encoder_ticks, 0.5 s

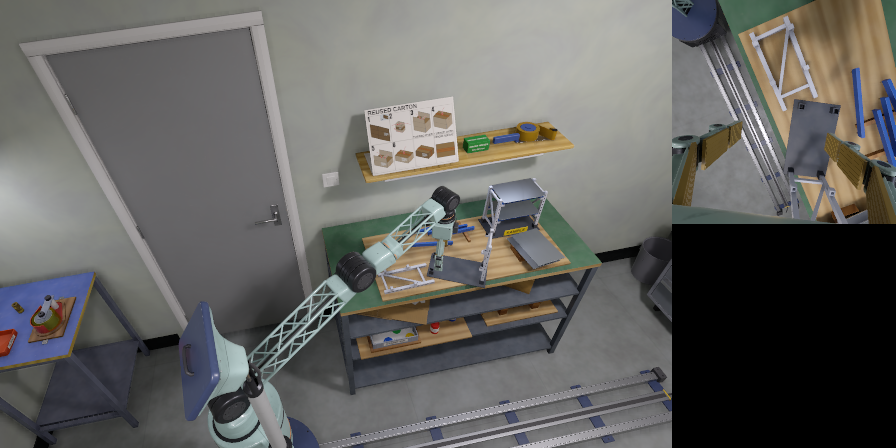R joints 8 -72 1 -1 -107 -126, -1038 149 215, -4 2 -100, -88 -47 2, 150. Torso joints 42. Base. Camera 134 861 1678, -46 -57 -68, -73 68 -8
2134,1225,2061,2035,835,614,150,42,0,0,2048

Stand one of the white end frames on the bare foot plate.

2134,1215,2092,2034,816,614,150,64,0,0,2048
